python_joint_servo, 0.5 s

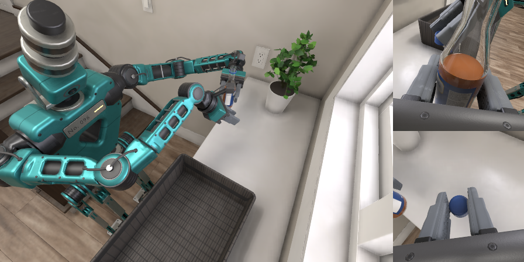R joints 91 -21 -72 63 -128 69 41, 490 288 1071, 53 51 -68, 69 -72 0, 26. L joints 21 66 5 81 -40 92 -68, 431 379 1073, 24 -95 -21, -97 -25 0, 50. Torso joints 154. Camera 620 -225 1606, -30 56 -77, 87 49 1
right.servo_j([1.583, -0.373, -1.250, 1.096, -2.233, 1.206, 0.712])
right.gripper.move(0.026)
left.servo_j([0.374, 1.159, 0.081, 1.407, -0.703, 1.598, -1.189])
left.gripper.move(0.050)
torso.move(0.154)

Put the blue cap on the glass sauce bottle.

right.servo_j([1.710, -0.194, -1.133, 1.386, -2.152, 1.459, 0.843])
right.gripper.move(0.000)
left.servo_j([0.305, 1.109, 0.059, 1.746, -0.767, 1.316, -1.047])
left.gripper.move(0.040)
